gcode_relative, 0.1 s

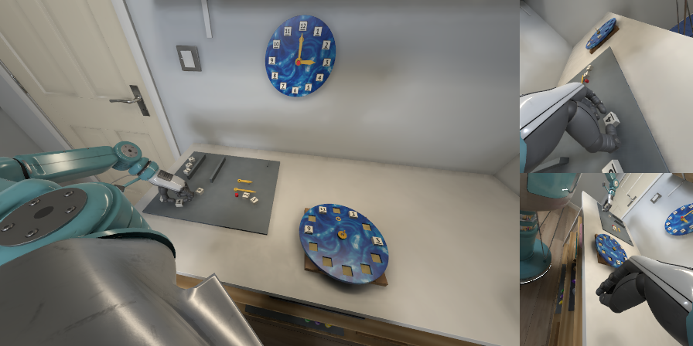R 502 -261 143, 0 0 -100, 0 100 0, 0, tips 11 43 121, 22 48 125, 3 51 126. L 220 547 18, 0 0 -100, -78 63 0, 15, tips 17 -25 106, 17 -67 108, 6 -44 74. Base. Head 47 41. Camera 154 62 502, 52 55 -66, 73 -68 0

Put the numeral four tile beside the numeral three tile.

T2 G91 G1 X-0.1 Y0.0 Z-1.8 A0.0 B0.0 C0.0 S12.1
T2 M100 (index) 0.0 1.4 0.0
